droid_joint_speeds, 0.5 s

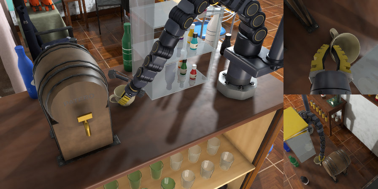R joints 10 20 -13 23 -60 7 -69, 496 -90 60, 33 -44 -83, -65 -75 13, 2. Camera 740 589 688, -33 -69 -65, -90 44 -1

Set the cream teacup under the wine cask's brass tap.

[-0.09, -0.04, 0.09, 0.02, 0.01, 0.01, -0.13, 1.00]
